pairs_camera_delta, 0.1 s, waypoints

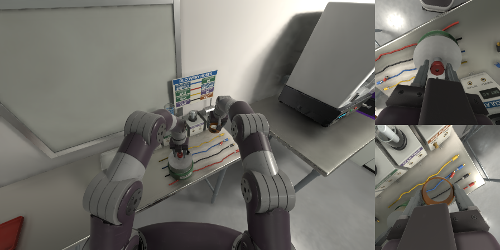R 168 0 864, -1 47 88, 100 -3 3, 76. L -41 165 794, 0 74 68, -99 -7 8, 43. Base. Camera 819, 0 -73 -69

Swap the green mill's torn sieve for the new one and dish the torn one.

R: position x=-1 y=+0 z=-1 grip=-10 | L: position x=-1 y=+0 z=+1 rotation rx=+0.1 ry=-0.5 rz=-0.9 | base forward=+1 left=+0 turn_left=+0.0
